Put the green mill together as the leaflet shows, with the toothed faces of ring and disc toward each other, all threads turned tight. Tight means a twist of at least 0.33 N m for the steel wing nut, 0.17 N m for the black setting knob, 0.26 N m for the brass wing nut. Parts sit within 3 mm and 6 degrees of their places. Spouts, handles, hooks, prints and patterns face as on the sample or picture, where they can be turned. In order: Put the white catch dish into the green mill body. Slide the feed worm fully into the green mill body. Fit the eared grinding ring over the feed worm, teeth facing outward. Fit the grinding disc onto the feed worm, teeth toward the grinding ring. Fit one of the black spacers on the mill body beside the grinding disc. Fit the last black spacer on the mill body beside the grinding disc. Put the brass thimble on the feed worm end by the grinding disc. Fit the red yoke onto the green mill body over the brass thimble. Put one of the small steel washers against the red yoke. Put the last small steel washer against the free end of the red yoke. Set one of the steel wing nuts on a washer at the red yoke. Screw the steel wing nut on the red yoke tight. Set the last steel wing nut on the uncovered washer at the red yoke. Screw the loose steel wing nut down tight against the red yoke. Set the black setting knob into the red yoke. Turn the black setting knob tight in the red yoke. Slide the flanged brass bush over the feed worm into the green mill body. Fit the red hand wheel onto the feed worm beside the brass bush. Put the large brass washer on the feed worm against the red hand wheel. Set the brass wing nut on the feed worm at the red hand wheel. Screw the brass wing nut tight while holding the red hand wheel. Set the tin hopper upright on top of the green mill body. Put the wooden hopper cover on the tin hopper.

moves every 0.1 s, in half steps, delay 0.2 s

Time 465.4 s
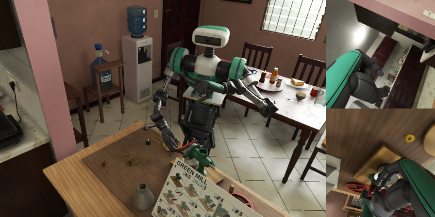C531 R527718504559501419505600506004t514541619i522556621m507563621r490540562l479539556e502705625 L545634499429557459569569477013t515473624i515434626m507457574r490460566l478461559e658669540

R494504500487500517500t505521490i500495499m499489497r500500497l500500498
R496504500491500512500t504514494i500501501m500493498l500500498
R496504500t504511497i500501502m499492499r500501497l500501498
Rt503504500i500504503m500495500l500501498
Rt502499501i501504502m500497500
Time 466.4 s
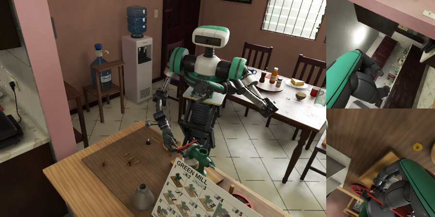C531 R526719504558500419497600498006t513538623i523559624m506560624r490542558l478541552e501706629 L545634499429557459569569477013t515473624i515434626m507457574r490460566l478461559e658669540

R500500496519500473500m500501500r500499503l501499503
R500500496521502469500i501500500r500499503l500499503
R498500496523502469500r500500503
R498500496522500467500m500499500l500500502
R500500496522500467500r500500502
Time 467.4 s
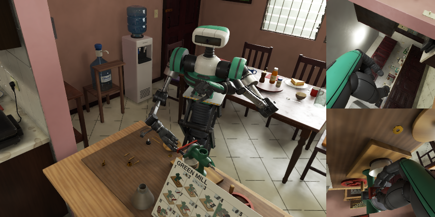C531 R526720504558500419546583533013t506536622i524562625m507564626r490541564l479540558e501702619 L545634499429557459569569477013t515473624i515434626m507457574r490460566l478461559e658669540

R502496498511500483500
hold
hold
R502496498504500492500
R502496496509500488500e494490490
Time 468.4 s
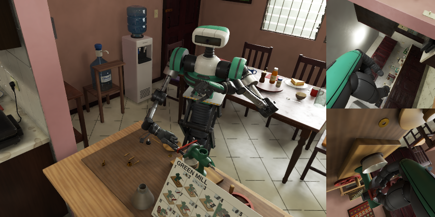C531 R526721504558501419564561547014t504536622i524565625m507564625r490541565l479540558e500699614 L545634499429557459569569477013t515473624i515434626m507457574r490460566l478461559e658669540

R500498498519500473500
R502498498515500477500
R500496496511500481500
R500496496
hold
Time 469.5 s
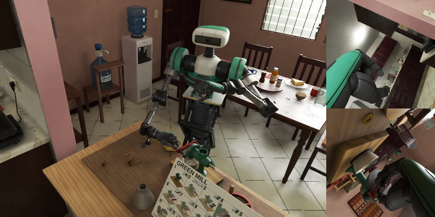C531 R526721504558501419575536555014t503536622i524565625m508565625r490541565l479540558e502696609 L545634499429557459569569477013t515473624i515434626m507457574r490460566l478461559e658669540

R500498498515500475500
R500496496513500479500
R500496496511500483500
hold
R500496496
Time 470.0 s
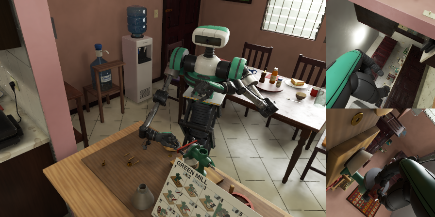C531 R527721505559501419579519558014t502536621i524565625m508565626r490541565l479540558e503694605 L545634499429557459569569477013t515473624i515434626m507457574r490460566l478461559e658669540

hold
hold
R500496496498502502500
R500494496492502510500
R500494496487500519500
R500494496481500523500
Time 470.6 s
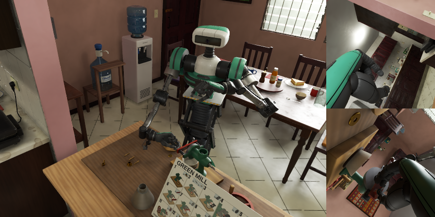C531 R527721505559501419579524557014t503536622i524565625m508565625r490541565l479540558e503695607 L545634499429557459569569477013t515473624i515434626m507457574r490460566l478461559e658669540

R500494498479500527500
R500496498479500529500
R502496496479500529500
R500496496477500529500
R500498496479500529500t507499502i500496500m500497500
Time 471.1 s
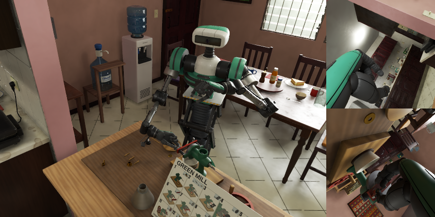C531 R527720504558501419570550551014t508535622i524565625m507564625r490541565l479540558e501698612 L545634499429557459569569477013t515473624i515434626m507457574r490460566l478461559e658669540

R500498498483500525500
R494500506489500517500
R487500515494500508500
R481500521
R481500523t502495500i500504500m500503500
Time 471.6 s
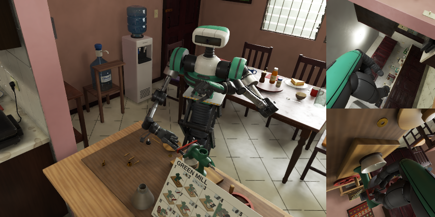C531 R525720506558501419559569542012t514534624i524561625m507561625r490541565l479540558e499700617 L545634498429557459569569477013t515473624i515434626m507457574r490460566l478461559e658669540

R491500516t501494500m500504500r500500501l500500502
Ri500504500
R500500502
hold
hold
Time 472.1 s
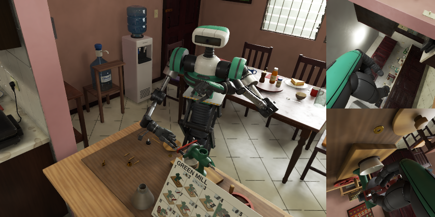C531 R523720509558501419559569543022t515529624i524565625m507565625r490541566l479539560e498701620 L545634498429557459569569477013t515473624i515434626m507457574r490460566l478461559e658669540

Lt500504501i500494501m499500505
Lt500516502i501482502m499496521
Lt500529501i504471501m498473543
Lt500533498i506469498m499449545
Lt500524496i506479496m500444527
Li505490497m502465507
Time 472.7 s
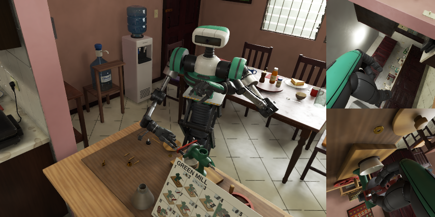C531 R523720509558501419559569543022t515528624i524565625m507565625r490541566l479540560e498701620 L545634498429557459569569477053t515494627i517409628m504444609r490460566l478461559e658669540

Lm502483500
hold
hold
hold
Lm500499499
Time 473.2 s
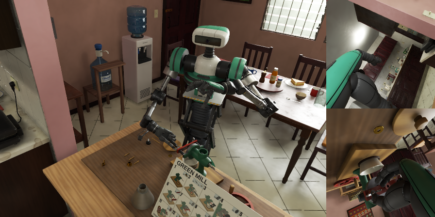C531 R523720509558501419559569543022t515528624i524565625m507565625r490541566l479540560e498701620 L545634498429557459569569477096t515512623i523398626m506394625r490460566l478461559e658669540

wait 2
R489496515
R475488531500502500500e480502533
R462470538500506500500
R454448538500512500500
R446432539498514500500
R444426541500516500500
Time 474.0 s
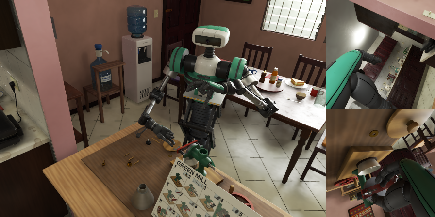C531 R517716515556501417560569541022t515528624i524565625m507565625r490541566l479540560e493701628 L545634498429557459569569477096t515512623i523398626m506393625r490460566l478461559e658669540

R451434532500514500500
R463448526500510500500
R469456519498508500500e473486525
R471454517498508500500e424444546
R469452521500510500500e385394561
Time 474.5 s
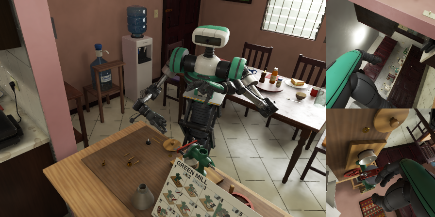C531 R504700523545501411565569533022t515528624i524565625m507565625r490541566l479540560e486699638 L545634499429557459569569477096t515512623i523398626m506393625r490460566l478461559e658669540

R459452528500512500500e393378563
R455448530500512500500e425390556
R451438532500514500500e444394553
R448430536500516500500e459396556
R451436532500514500500e474414549
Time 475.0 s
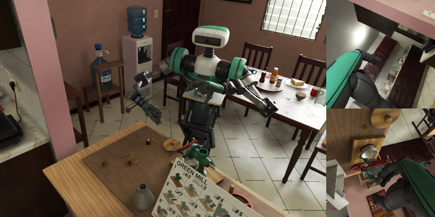C531 R493685530534501406568569525022t515528624i524565625m507565625r490541566l479540560e463672652 L545634499429557459569569477096t515512623i523398625m506393625r490460566l478461559e658669540

R463450526500510498500e486438535
R479470515e493464518
hold
hold
hold
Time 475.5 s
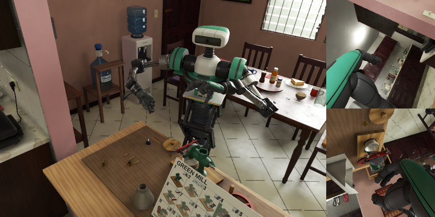C531 R484674535527501404570569520022t515528624i524565625m507565625r490541566l479540560e459657660 L545634499429557459569569477096t515512623i523398625m506393625r490460566l478461559e658669540

hold
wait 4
Lt500496501i500499500m500502500
Lt500488501i500505500m500508500
Lt500483501i500510500m500513500
Lt500486501i501511500m500513501
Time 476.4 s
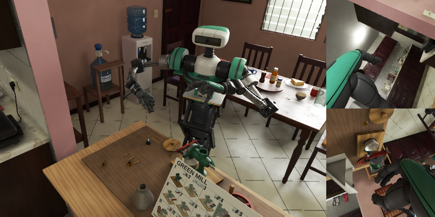C531 R484675535527501404570569520022t515528624i524565625m507565625r490541566l479540560e459658660 L545634498429557459569569477096t515510623i523398625m506394625r490460566l478461559e658669540

Lt500487500i501510499m500513500
Lt500487500i500511500m500512500
Lt500489500i500511500m500512500
Lt500490500i500512500m500512500
Lt500491500i500512500m500512500
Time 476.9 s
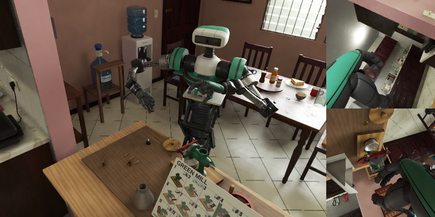C531 R484675535527501404570569520022t515528624i524565625m507565625r490541566l479540560e459658660 L545634498429557459569569477053t515485624i524418626m506417625r490460566l478461559e658669540

Lt500501500i500501500m500501500
Lt501495499i500502499m500502499r500500499l500500499
Lt500499500i500504500m500504500r501500500l501500500
Lt500497500i500505500m500505500
Lt500498500i500504500m500504500r500500501
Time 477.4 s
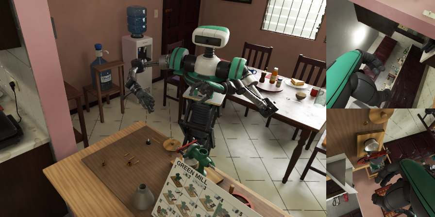C531 R484675535527501404570569520022t515528624i524565625m507565625r490541566l479540560e459658660 L545634498429557459569569477036t515478624i524427625m506427625r490460565l479461559e658669540

Lt500496500i500501500m500501500r499500500
Lt500501500
Lt500499500i500501500m500501500
Lt500495499i499504499m500504499r500500499l500500499
Lt500499500i500501500m500501500r501500500l500500501
Li500499500l500500501
Lr500500501
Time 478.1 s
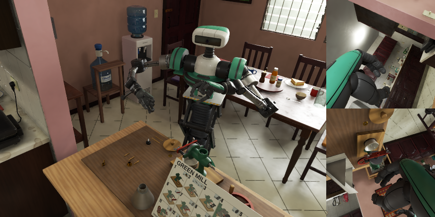C531 R484675535527501404570569520022t515528624i524565625m507565625r490541566l479540560e459658660 L545634498429557459569569477027t515474624i524432625m506432625r490460566l479461560e658669540

hold
B500502494
B501507480
B503513462
B505518447
B505521437
B506522432
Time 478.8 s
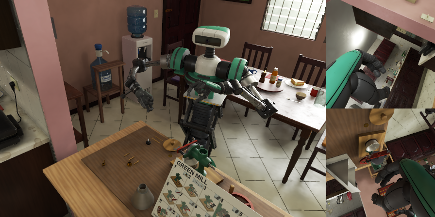C531 R479675542518500402572568513022t515528624i524565625m507565625r490541566l479540560e466658669 L536634500426557466566569470029t515475624i524431625m506431625r490460566l479461560e653669530

B506521433
B505519441
B503515454
B502510471
Ll500500499
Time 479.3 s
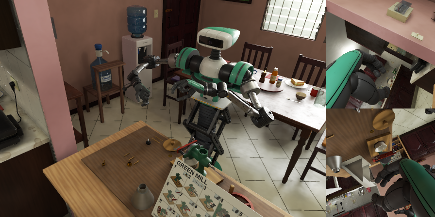C531 R471675559496501400573569498022t515528624i524565625m507565625r490541566l479540560e485658686 L517634505420557483558569457029t515475624i524431625m506431625r490460566l479461560e637669510

hold
hold
hold
hold
hold
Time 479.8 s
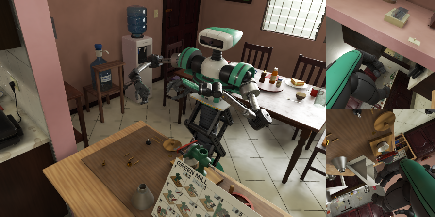C531 R470675561494500400573568496022t515528624i524565625m507565625r490541566l479540560e487658687 L515634507420557484557569455029t515475624i524431625m506431625r490460566l478461559e636669509

L494522508502500494500
L483548521503500486500
L474574533503500478500
L470588537505500474500
L468596540505500472500
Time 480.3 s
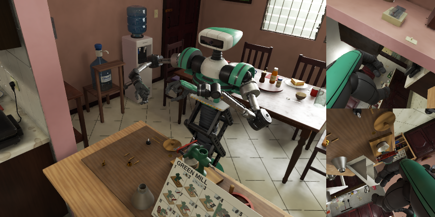C531 R470675561494501400573569496022t515528624i524565625m507565625r490541566l479540560e487658687 L513643510425564486563564457029t515475624i524431625m506431625r490460566l478461559e635670509

L468598540507498472500
L468598542505498472500
L468598542505500472500
L466598542505500472500
L466600542507500472500
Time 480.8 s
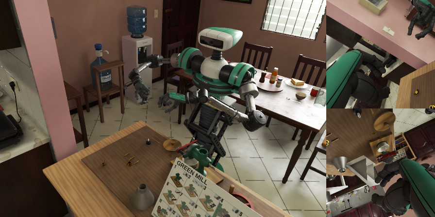C531 R470675561494501400573569496022t515528624i524565625m507565625r490541566l479540560e487658687 L506667520441580488577550460029t515475624i524431625m506431625r490460566l478461559e627674511

L466600542507500472500
L466600542505498470500
L466598542505498472500
L466598542505500472500
L466600540507500472500
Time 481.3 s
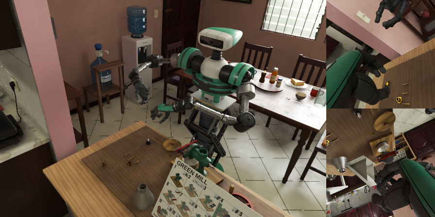C531 R470675561494501400573569496022t515528624i524565625m507565625r490541566l479540560e487658687 L497696531467594493588529463029t515475624i524431625m506431625r490460566l478461559e613679515

L466600540507500472500
L466598540505500472500
L468594540505500474500
L474580533503498478500
L479564527503498484500
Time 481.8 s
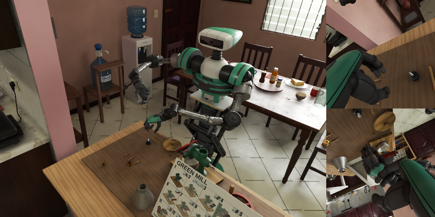C531 R470675561494501400573569496022t515528624i524565625m507565625r490541566l479540560e487658687 L489723542492600499593507463029t515475624i524431625m506431625r490460566l478461559e597682525

L489534515502500492500
hold
L500498498
hold
L500502502
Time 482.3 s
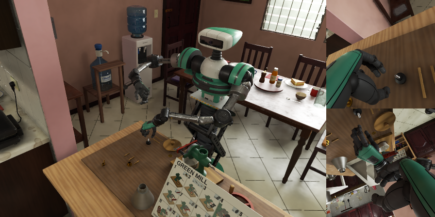C531 R470675561494501400573569496022t515528624i524565625m507565625r490541566l479540560e487658687 L486732545500600500593500464029t515475624i524431625m506431625r490460566l478461559e591683529

L498514510500498500500
L497530520
L497548526498498500500
L499562526e495516518
L499558518500498500500
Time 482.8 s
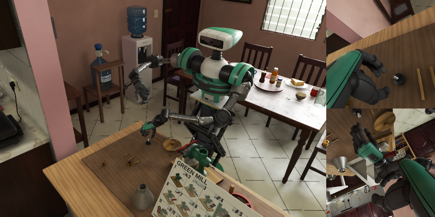C531 R470675561494501400573569496022t515528624i524565625m507565625r490541566l479540560e487658687 L486737549500600500594500465029t515475624i524431625m506431625r490460566l478461559e591685532

L498540508
L500522502
hold
hold
hold
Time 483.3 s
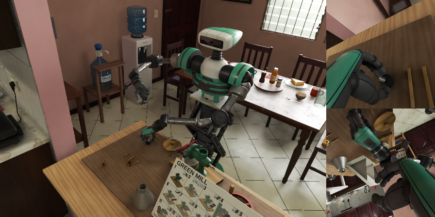C531 R470675561494501400573569496022t515528624i524565625m507565625r490541566l479540560e487658687 L485747551500600500594500466029t515475624i524431625m506431625r490460566l478461559e590687535

hold
Lt500498500i500502500m500502500
Lt500496500i500504500m500505500
Lt500496500
Lt500496500i500504500m500505500
Lt500496500i500504500m500505500
Li500504500m500505500
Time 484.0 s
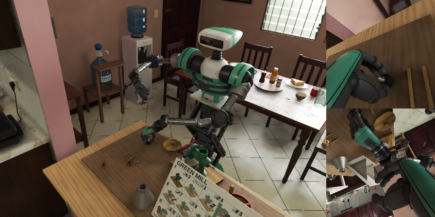C531 R470675561494501400573569496022t515528624i524565625m507565625r490541566l479540560e487658687 L485747551500600500594500466020t515471624i524435625m506436625r490460566l478461559e590687535

Lt500497500i500504500m500505500
Lt500496500i500504500m500505500
Lt500498500i500504500m500505500
Lt500501500i500504500m500501500
Lm500500499
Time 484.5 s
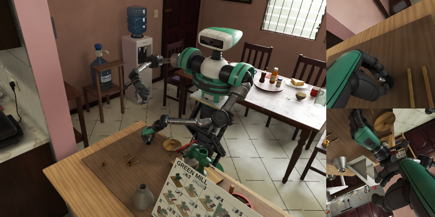C531 R470675561494501400573569496022t515528624i524565625m507565625r490541566l479540560e487658687 L485746551500600500594500466012t515468625i524440625m506441626r490460566l478461559e590687535

Lt500493498i499501499m500504498r500500499
Lt501486497i499503499m499506498r500500497l500500497
Ll501500497
Lt501488497i499504499m500506498r500500497
Lt500493498i499503499m500504498r500500497l501499498
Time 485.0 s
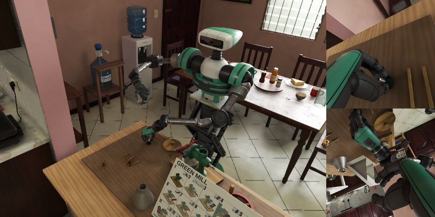C531 R470675561494500400573569496022t515528624i524565625m507565625r490541566l479540560e487658687 L485746551500600500594500466010t515467624i523442625m506443625r490460564l478461558e590687535

Lr500500497l500500498
Lr500499498l500499498
hold
L500500500r500498499
L500492500
L500484500
L500478500
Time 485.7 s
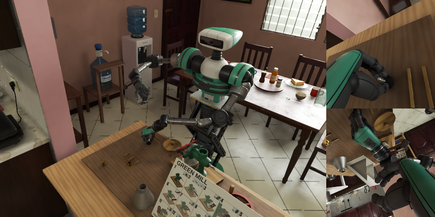C531 R470675561494501400573569496022t515528624i524565625m507565625r490541566l479540560e487658687 L485745551500600500594500466009t515467625i523441626m506443625r490459560l479459554e590687534

L500478500
L500472500
L500466500
L500460500
L500460500
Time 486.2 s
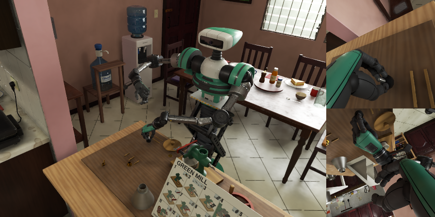C531 R470675561494500400573569496022t515528624i524565625m507565625r490541566l479540560e487658687 L485738551500600500594500466009t515467625i523441626m506443625r490458560l479459554e590686532

L500474500
hold
hold
R500488502496496504500t500497500i500503500m500503500 L498484502506498502500
R500476504490492508500t500492500i500508500m500509500 L496470502514498505500
R498462506485488515500t500487500i500513500m500513500 L492454502522496509500
